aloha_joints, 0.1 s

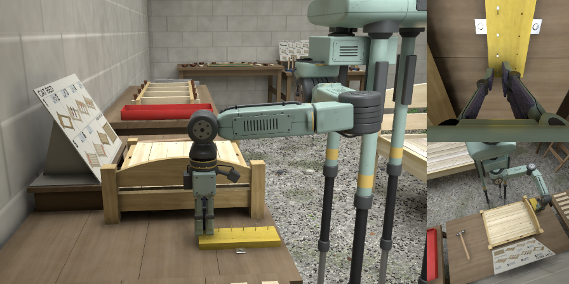R joints -93 92 94 99 -92 -86 -5, 601 363 36, 0 0 -100, 0 100 0, 16. Torso joints 597. Base. Camera 645 1261 489, -7 -96 -26, -100 8 -1
[-1.630, 1.607, 1.638, 1.724, -1.598, -1.496, -0.089, 0.13, 0.597, 0.000, 0.000, 0.000]

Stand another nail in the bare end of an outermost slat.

[-1.629, 1.607, 1.638, 1.724, -1.598, -1.496, -0.089, 0.00, 0.597, 0.000, 0.000, 0.000]
